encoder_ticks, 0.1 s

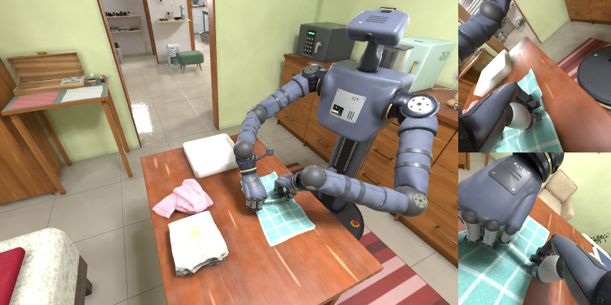R joints 65 12 -63 61 80 -65 -37, 622 26 16, 0 0 -100, 24 97 0, 0, tips 16 37 125, 21 51 126, 5 49 125, -13 47 122, -28 49 109. L joints 51 27 -51 90 85 -85 -56, 493 60 15, 0 0 -100, 24 97 0, 0, tips 15 -38 125, 22 -52 126, 3 -50 126, -13 -47 121, -28 -49 109. Torso joints 572. Base. Camera 1032 408 679, -47 -65 -60, -80 59 0
2791,2179,1332,2743,2957,1304,1622,0,16,37,125,21,51,126,5,49,125,-13,47,122,-28,49,109,2626,2359,1471,3072,3020,1086,1414,0,15,-38,125,22,-52,126,3,-50,126,-13,-47,121,-28,-49,109,572,0,0,2048

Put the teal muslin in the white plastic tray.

2792,2184,1333,2754,2956,1301,1628,0,20,75,105,19,28,115,5,39,120,-13,47,122,-28,49,109,2631,2361,1473,3078,3023,1079,1423,0,20,-76,105,18,-29,115,5,-38,120,-13,-47,121,-28,-50,109,571,0,0,2048
